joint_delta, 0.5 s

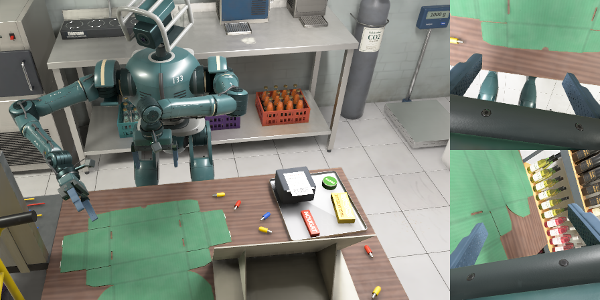R joints 79 64 -86 104 59 -18 -46, 606 -219 158, 79 49 -36, 45 -7 89, 110. L joints 106 8 -83 73 -77 103 -113, 481 -4 235, 0 0 -100, 0 -100 0, 110. Torso joints 368. Base. Camera 1497 157 1132, -77 4 -64, 6 100 0

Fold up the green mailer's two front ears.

R692403347416743189863500 L499501500501500499501500 B500500500
